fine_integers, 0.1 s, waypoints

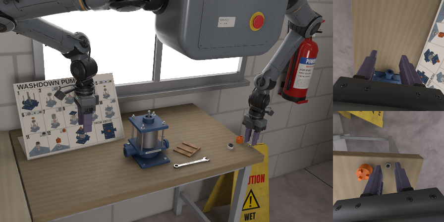R 234 -474 813, 0 0 -100, -97 -23 0, 28. L 312 269 987, 0 0 -100, 100 0 0, 50. Base. Camera -747 577 1570, 78 -47 -42, -48 -87 9
23434,-47367,81293,24586,-19531,-30,2825,31241,26918,98749,-22239,-22186,-3,4986,0,0,0

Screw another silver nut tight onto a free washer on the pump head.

23534,-47367,80593,25253,-18660,-29,2825,31253,26926,98766,-22396,-22026,-25,4986,-35,34,-4
